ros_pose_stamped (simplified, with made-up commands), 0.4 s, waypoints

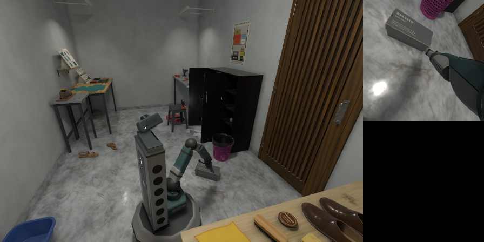R 511 145 266, -34 -10 -93, 90 26 -36, 29, tips 56 104 75, 26 143 97, 4 153 102. Base. Camera -348 -885 1460, 44 80 -41, 88 -48 0
pose: {position: {x: 0.5111, y: 0.1447, z: 0.2656}, orientation: {x: -0.590, y: -0.787, z: 0.146, w: 0.109}}
gripper: {position: 0.0292}
thumb: {thumb_x: 0.0556, thumb_y: 0.1036, thumb_z: 0.0745}
index: {index_x: 0.0264, index_y: 0.1428, index_z: 0.0968}
middle: {middle_x: 0.0041, middle_y: 0.1529, middle_z: 0.1023}
base: {forward: 0.0000, left: 0.0000, turn_left: 0.000}

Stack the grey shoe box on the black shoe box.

pose: {position: {x: 0.5579, y: 0.2675, z: 0.1705}, orientation: {x: -0.525, y: -0.850, z: 0.034, w: 0.022}}
gripper: {position: 0.0293}
thumb: {thumb_x: 0.0555, thumb_y: 0.1037, thumb_z: 0.0745}
index: {index_x: 0.0265, index_y: 0.1429, index_z: 0.0967}
